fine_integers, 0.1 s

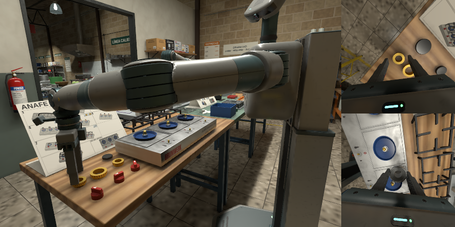R 543 -94 193, 0 0 -100, 84 -54 0, 58. L 662 506 42, 0 0 -100, 59 -81 0, 70. Base. Camera 166 920 375, 34 -91 -23, -94 -34 -3
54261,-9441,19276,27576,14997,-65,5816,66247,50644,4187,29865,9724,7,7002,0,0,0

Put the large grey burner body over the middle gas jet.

52360,-2107,19851,27627,15040,-7,4835,66255,50644,4267,29867,9755,33,7002,-8,10,-1
